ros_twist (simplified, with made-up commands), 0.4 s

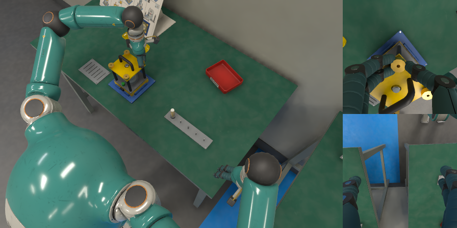R 322 -427 203, 1 1 -100, 0 100 1, 126, tips 0 -75 146, 12 74 147, -12 74 147. L 510 162 152, 0 0 -100, -69 -72 0, 14, tips 0 15 144, 12 -16 146, -12 -15 146. Base. Camera 98 -376 968, 33 31 -89, 65 -76 -2

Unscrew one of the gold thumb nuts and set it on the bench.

right_twist: {linear: {x: 0.000, y: 0.000, z: 0.000}, angular: {x: 0.00, y: 0.00, z: 0.00}}
right_gripper: {position: 0.126}
right_thumb: {thumb_x: 0.000, thumb_y: 0.000, thumb_z: 0.000}
right_index: {index_x: 0.000, index_y: 0.000, index_z: 0.000}
right_middle: {middle_x: 0.000, middle_y: 0.000, middle_z: 0.000}
left_twist: {linear: {x: 0.004, y: -0.002, z: 0.001}, angular: {x: 0.00, y: 0.00, z: 1.68}}
left_gripper: {position: 0.000}
left_thumb: {thumb_x: 0.000, thumb_y: 0.008, thumb_z: 0.005}
left_index: {index_x: 0.000, index_y: -0.006, index_z: 0.005}
left_middle: {middle_x: 0.000, middle_y: -0.005, middle_z: 0.003}
cmd_vel: {linear: {x: 0.000, y: 0.000}, angular: {z: 0.000}}
